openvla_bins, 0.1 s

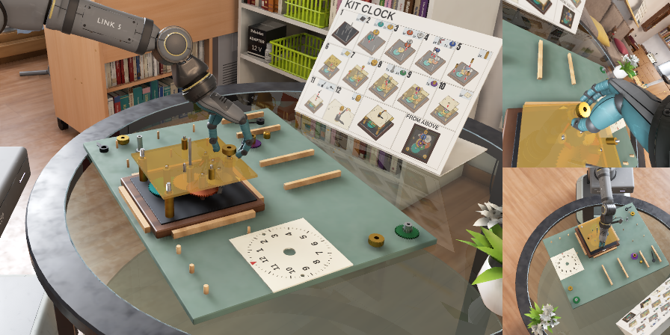R -43 -36 1186, -5 87 49, 96 18 -22, 33, tips 12 16 104, 20 62 105, 6 62 105. Base. Camera 649, 3 -87 -49

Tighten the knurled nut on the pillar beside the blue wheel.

128 128 128 129 93 109 104 128 128 128 128 128 128 128 128 128 128 128 128
